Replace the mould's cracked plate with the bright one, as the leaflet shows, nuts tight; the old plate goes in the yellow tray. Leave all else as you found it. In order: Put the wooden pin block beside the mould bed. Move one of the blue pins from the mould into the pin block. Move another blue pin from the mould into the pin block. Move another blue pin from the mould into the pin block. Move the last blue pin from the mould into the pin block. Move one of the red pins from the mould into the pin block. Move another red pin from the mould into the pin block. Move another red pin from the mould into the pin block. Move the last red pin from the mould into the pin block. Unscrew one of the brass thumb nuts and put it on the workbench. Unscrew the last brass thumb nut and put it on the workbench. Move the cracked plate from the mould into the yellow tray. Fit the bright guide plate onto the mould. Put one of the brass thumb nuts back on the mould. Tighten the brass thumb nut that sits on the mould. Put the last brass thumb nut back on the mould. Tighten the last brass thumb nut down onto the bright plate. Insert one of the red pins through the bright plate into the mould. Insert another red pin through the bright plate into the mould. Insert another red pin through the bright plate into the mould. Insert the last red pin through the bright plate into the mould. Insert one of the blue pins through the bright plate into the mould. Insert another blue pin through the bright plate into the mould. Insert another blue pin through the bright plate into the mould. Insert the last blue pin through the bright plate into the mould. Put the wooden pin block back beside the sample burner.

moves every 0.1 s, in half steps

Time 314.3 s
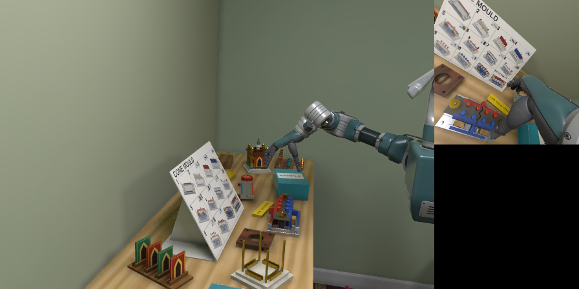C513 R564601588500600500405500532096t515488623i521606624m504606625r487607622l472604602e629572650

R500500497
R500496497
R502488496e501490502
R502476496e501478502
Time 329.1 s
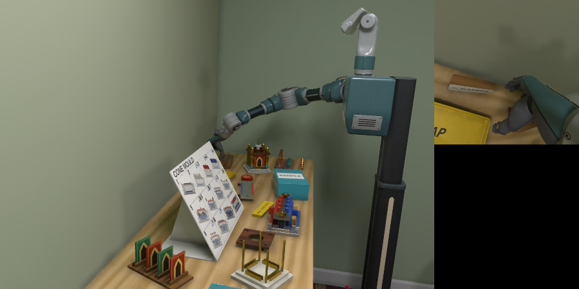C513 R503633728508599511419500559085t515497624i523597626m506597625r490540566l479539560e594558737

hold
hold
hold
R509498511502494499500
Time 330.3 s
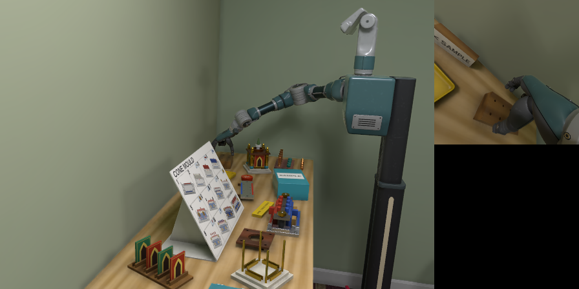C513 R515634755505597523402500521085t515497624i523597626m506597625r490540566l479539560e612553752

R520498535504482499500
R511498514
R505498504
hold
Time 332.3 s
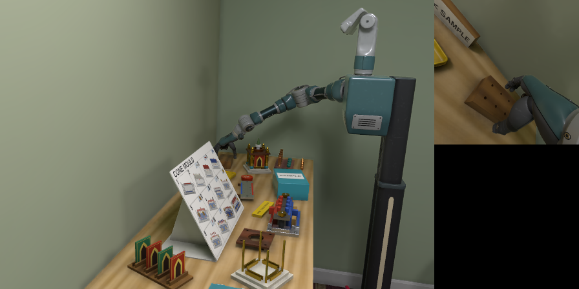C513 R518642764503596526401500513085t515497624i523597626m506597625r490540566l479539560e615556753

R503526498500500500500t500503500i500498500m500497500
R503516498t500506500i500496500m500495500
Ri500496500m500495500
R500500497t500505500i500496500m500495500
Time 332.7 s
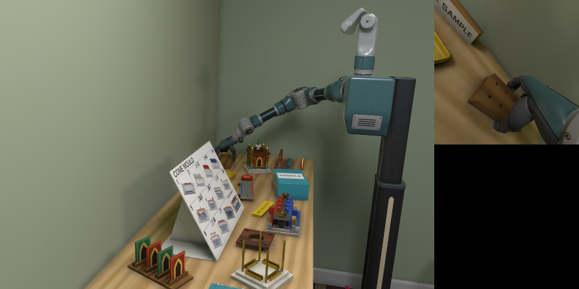C513 R518645764503597526401500513075t515502624i523593626m506592625r490540566l479539560e614558752

Rt500505500i500496500m500495500
Rt500505500i500496500m500495500
R503498498t500501500i500496500m500495500
Ri501500500m501500500
Rt500511500i500496500m500496499r500500499l500500499
Rt501522499i499492500m500491499r500500497l501500497
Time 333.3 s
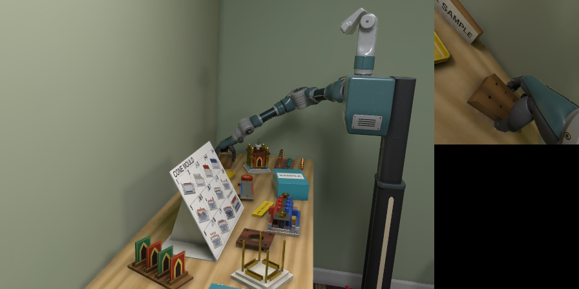C513 R518645764503597526401500513068t515506624i524589625m506589625r490540565l478539559e614558752

Rt502529497i499487500m500487498
Rm500486498r500500497l501500497
Ri499486500m500485498r500500497
Rr500500497l500500498
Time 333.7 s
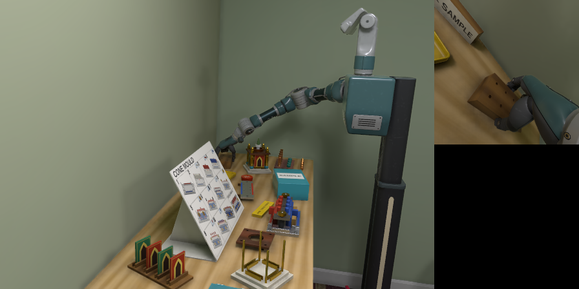C513 R518645764503597526401500513066t515507624i524589625m507589625r490540561l479539556e614558752

R502496496t501527497r500500497l500500498
R502486496
R503472498r500501497l500501498
R502458499
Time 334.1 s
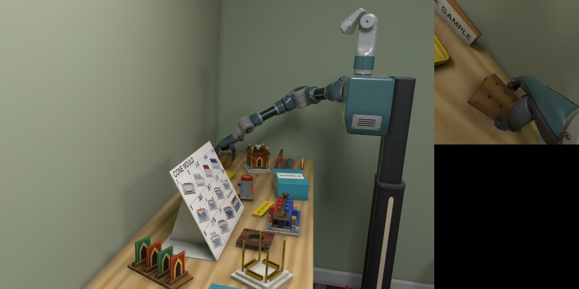C513 R518642764504596526401500513066t515507625i524588626m507588625r490540558l479540553e614557753

R500450497
R501450494r500501499l500501498
R502452496
R502464496
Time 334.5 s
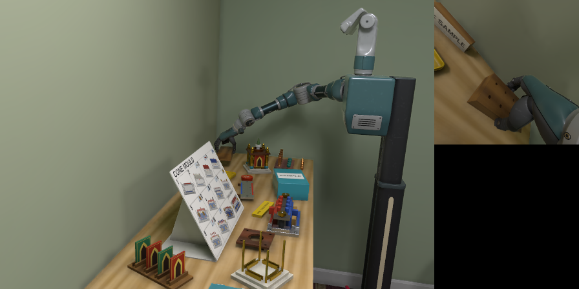C513 R518633764503596526401500513066t515507625i524588626m507588625r490541557l478541551e617552755

R500472497r499501499l500501499
R502488499
R502496499
hold
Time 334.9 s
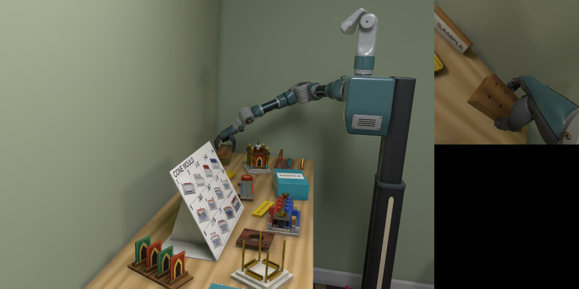C513 R518631764503596526401500513066t515507625i524588626m507588625r490542556l478542551e617551755

R502498496
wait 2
B499501500
B495504503
B488511508
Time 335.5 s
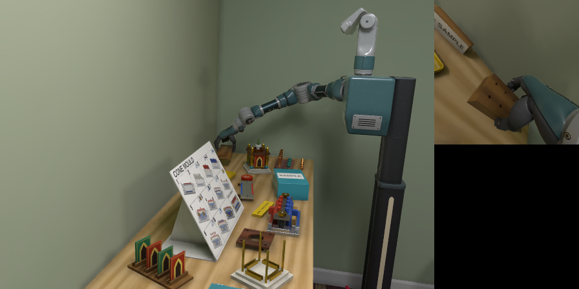C513 R518632763503597526401500513066t515507625i524588626m507588625r490542556l478542551e617551754

B478519515
B469527520
B461533525
B455538529
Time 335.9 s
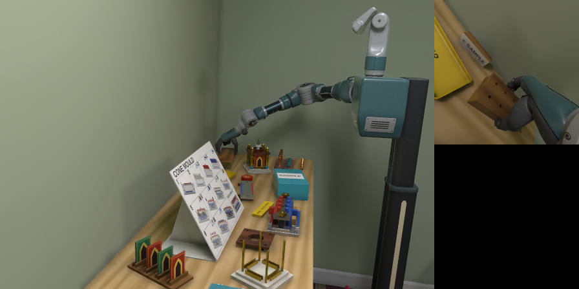C513 R520631743502596526400500508066t515507625i524588626m507588625r490542556l478542551e620551740

B450541532
B448543534
B447543534
B448542534
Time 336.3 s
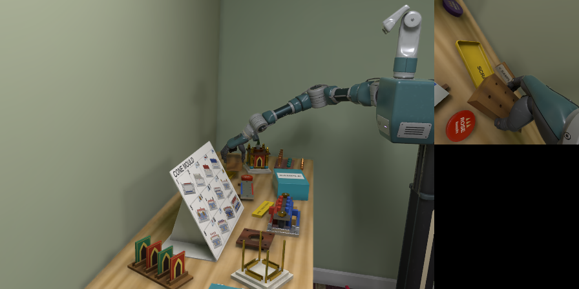C513 R528631707499596526400500498066t515507625i524588626m507588625r490542556l478542551e627551714

B450541532
B455538529
B461533526
B468527522
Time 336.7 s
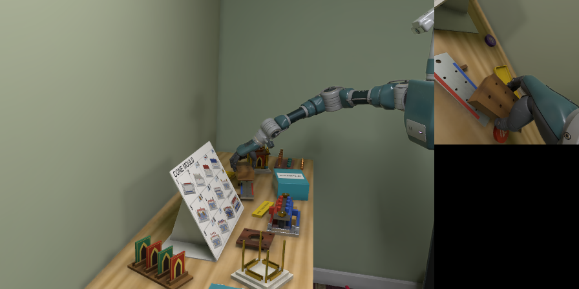C513 R537631675497596526401500489066t515507625i524588626m507588625r490542556l478542551e636551691

B476521516
B484513510
hold
hold
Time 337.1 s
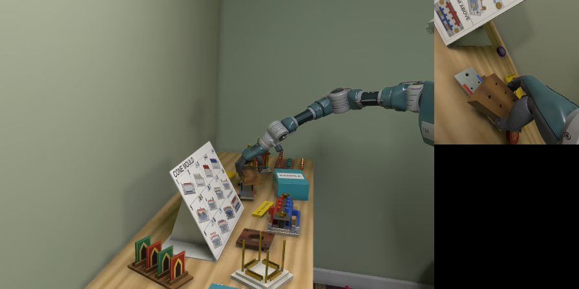C513 R542631663496596526401500486066t515507625i524588626m507588625r490542556l478542551e639551682

hold
Rt502528496m499486498r500501500
hold
hold
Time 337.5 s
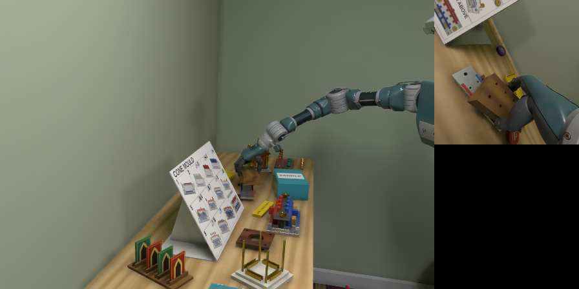C513 R541632664496597526401500486066t516507624i523588626m506588625r490543556l478542551e639551683

hold
hold
hold
R504480495
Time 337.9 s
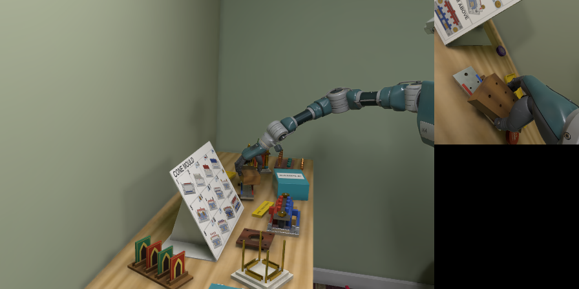C513 R541631664496596526401500486066t516507624i523589626m506588625r490543556l478542551e639551682

R505462486
R510454460500502500500
R517460427500506500500
R519470400500506500500
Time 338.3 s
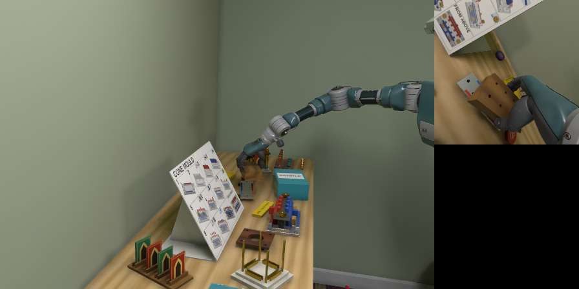C513 R543624657497597526401500488066t516507624i523589626m506588625r490543556l478542551e639548683

R522482390500508500500
R522490387500508500500t500527496i500486499
R522490387500508500500
R522490387500508500500
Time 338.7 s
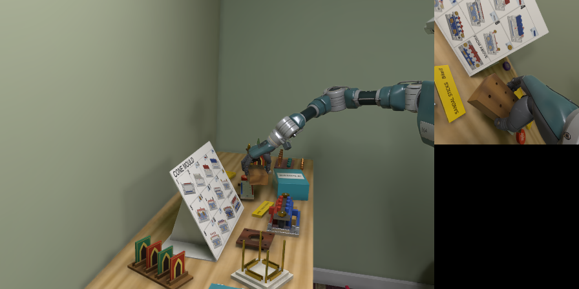C513 R547621634498597526400500493066t516507624i524588625m506588625r490543556l478542551e633549676

R522490387500508500500
R522490387500508500500
R524488386500508500500
R523488389500506500500
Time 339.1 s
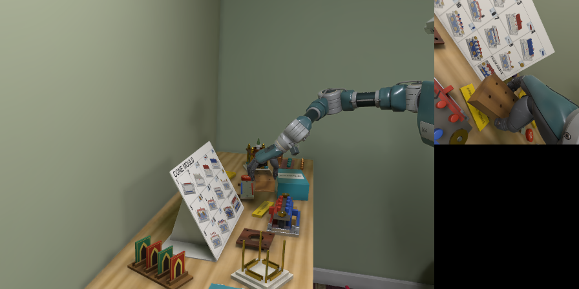C513 R551620611499597526400500500066t515507624i524588625m506588625r490543556l478542551e624551665

R523490389502506499500
R522490387500508500500
R522488387500508500500
R522488387500508500500
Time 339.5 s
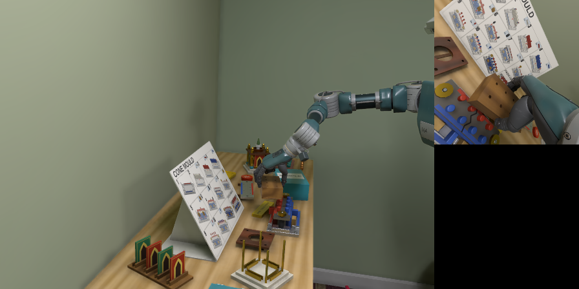C513 R556618588501597526400500505066t515507624i524588625m506588625r490543556l478542551e616553648

R522488387500508500500
R522490387500508500500
R522490387500508500500
R523490389500508500500
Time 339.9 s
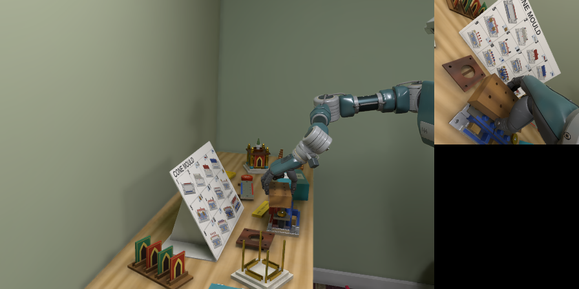C513 R560616565503597526401500511066t515507624i524588625m506588625r490543556l478542551e611554628

R523488389500506500500
R523490389500506503500
R522492390500508503500
R520504404
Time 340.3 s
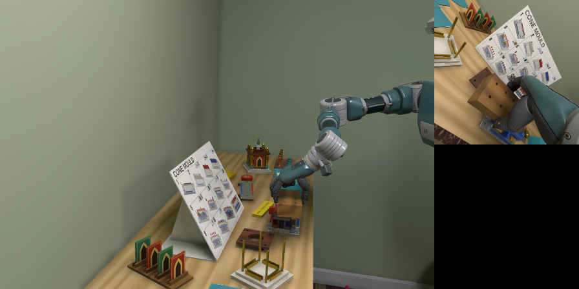C513 R565615542504597526401500516066t515507624i524588625m506588625r490543556l478542551e612554605

R516518422500506500500
R511532449
R508540468
R503544485
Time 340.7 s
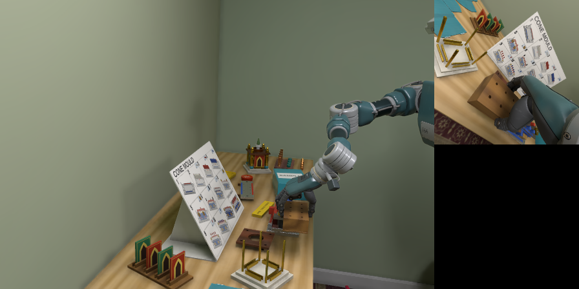C513 R567621529505596526402500519066t515507624i524588625m506588625r490543556l478542551e617557591

R504546492
R503546498
R503548498e517542487
R503548500e520550487
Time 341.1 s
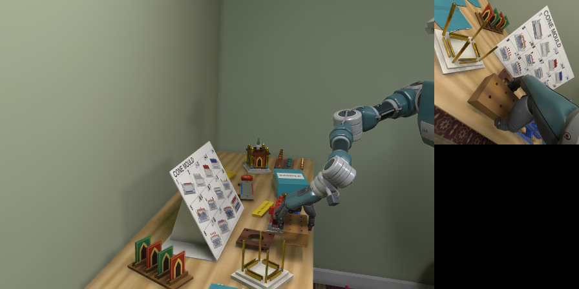C513 R567631528505596526402500519066t515507624i524588625m506588625r490543556l478542551e620563587

R504548502
R501542502
R501536502
R503522500
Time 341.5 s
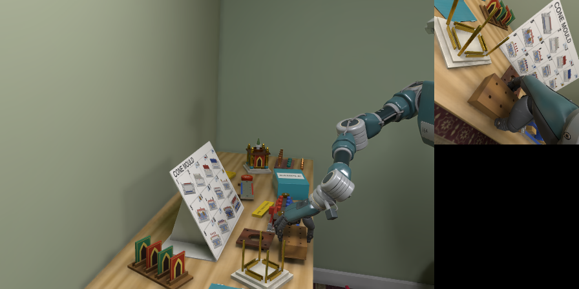C513 R567641528505597526402500519066t515507624i524588625m506588625r490543556l478542551e623570585

R501510502
hold
hold
R503498500
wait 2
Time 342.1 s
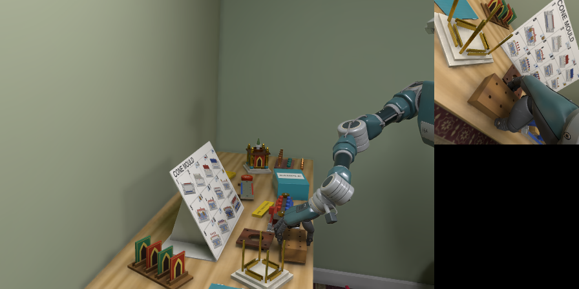C513 R567643528505597526402500519066t515507624i524588625m506588625r490543556l478542551e624571584

R503502500
R503506500
R503508500
R503508500
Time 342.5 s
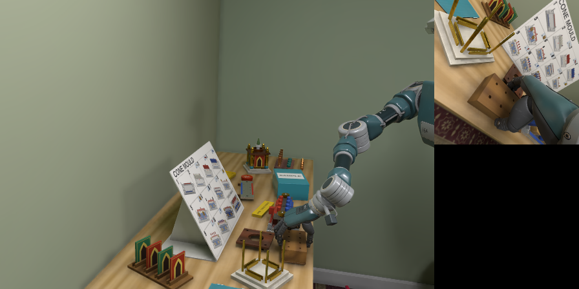C513 R567644528505597526402500519066t515507624i524588625m506588625r490543556l478542551e624571584

R503508500
R501508502
R503496500
hold
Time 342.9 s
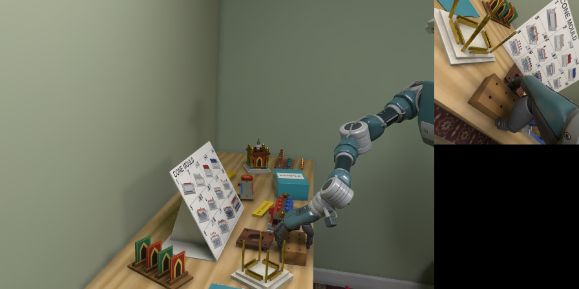C513 R567645528505597526402500519066t514507624i524588625m506588625r490543556l478542551e625572583

R501498502
hold
Rt503528497i499487500
hold
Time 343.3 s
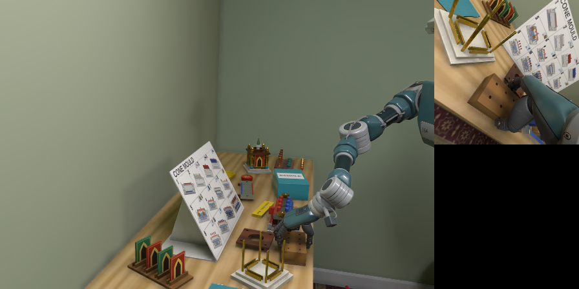C513 R567645528505597526402500519066t515507624i524588625m506588625r490543556l478542551e625572583

Rt502521498i499490500m500489499
Rt500507500i500496500m500496500
Rt499499500i501500500m500501500
Rt499499500i500501500m500501500
Rt499499500i500502500m500502500
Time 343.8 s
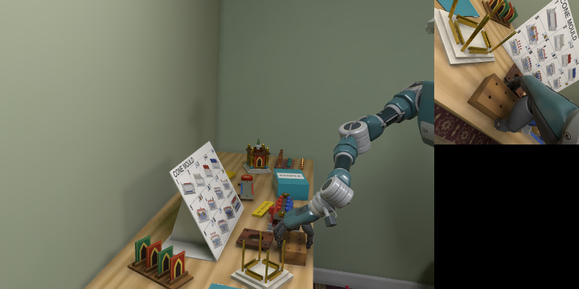C513 R567645528505597526402500519070t515505624i524590625m506590625r490543556l478542551e625572583

Rt500498500i500502500m500502500
R503500500500502500500t500494500i500505500m500505500r500499501l500499501
Rt500491500i500507500m500508500r500498504l501497503
Rt500494500i500504500m500505500l500499504
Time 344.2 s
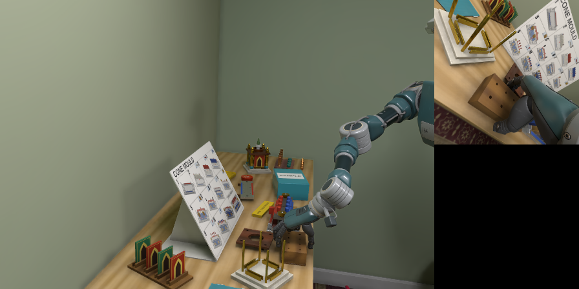C513 R567645528505597526402500519085t514497624i524596625m506597625r490541559l478540553e625572583

Rt501498500m500501500r500499507l501498504
Rl501499505
Rr500500504
Rt500501500r500500502l500500503
R501498502
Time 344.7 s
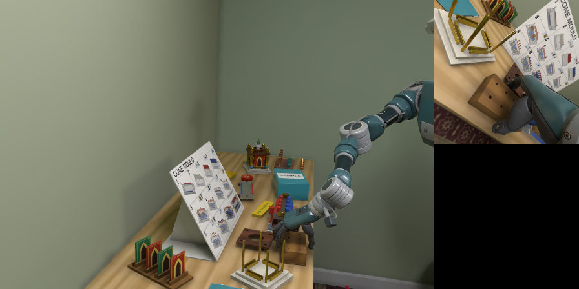C513 R567645528505597526402500520084t515497624i524596625m506597625r490540565l479539559e625572583

Rr500500501
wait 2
R502498503
R501498504
R501498504
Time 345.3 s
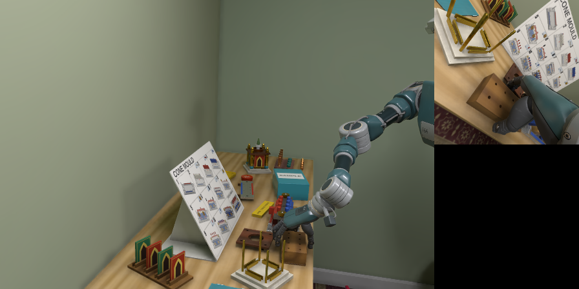C513 R567645529505597526402500520084t515497624i524596625m506597625r490540566l478539559e625572583

hold
hold
R503482500
R503458500
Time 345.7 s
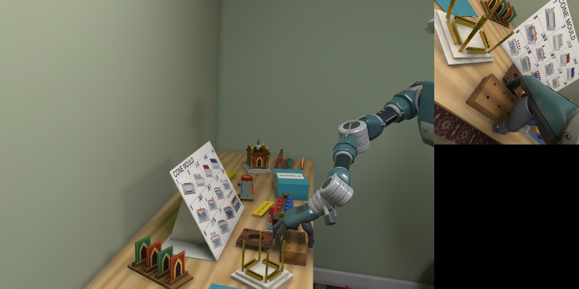C513 R567643529505597526402500519084t515497624i524596625m506597625r490540566l478539559e624571584

R502428506498498501500
R503408518498494501500
R506402541496486501500
R510410563494478499500e456460617
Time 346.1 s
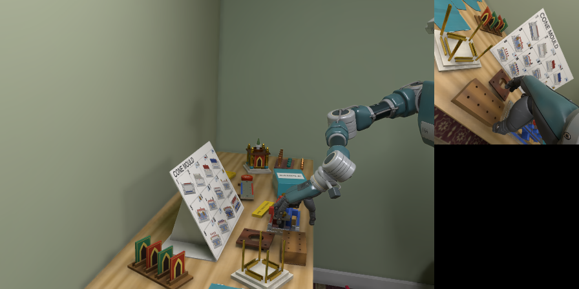C513 R567625534502597524401499512084t515497624i524596625m506597625r490540566l478539559e616563596

R511432587492470499500e467472644
R514458600489466499500
R515482609488462497500
R515494609488460497500
